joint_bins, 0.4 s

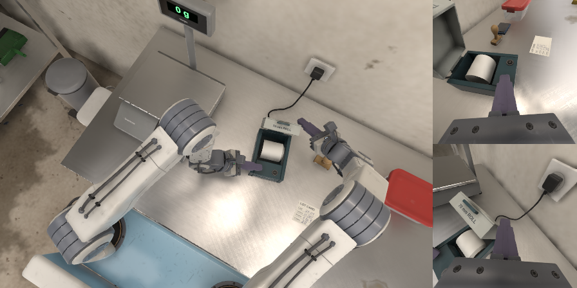R joints 15 59 89 83 50 41, 861 -150 166, 46 67 -59, 83 -56 1, 0. L joints -20 63 122 142 57 -3, 677 -97 76, 40 -70 -60, -87 -49 0, 0. Torso joints 895. Camera 425 -62 1055, 25 13 -96, 49 -87 1

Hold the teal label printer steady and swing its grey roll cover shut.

138 116 172 145 128 88 0 128 128 128 128 128 128 0 128
